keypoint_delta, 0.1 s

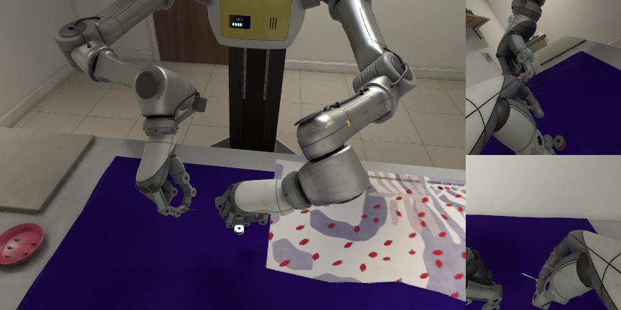R -95 472 372, 42 89 -18, -50 6 -87, 0, tips 19 44 123, 20 58 124, 7 48 69, -11 45 62. L 12 516 381, -23 96 13, 97 24 -1, 17, tips 16 -27 122, 18 -74 123, 7 -47 80, -11 -44 71. Camera 569, 0 67 74, 100 0 0

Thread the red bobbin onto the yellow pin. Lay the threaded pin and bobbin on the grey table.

R500500500t501506498i501495498m500500500r500500500 L484508511532504480522511485t500500500i500499501m500500499r500500500
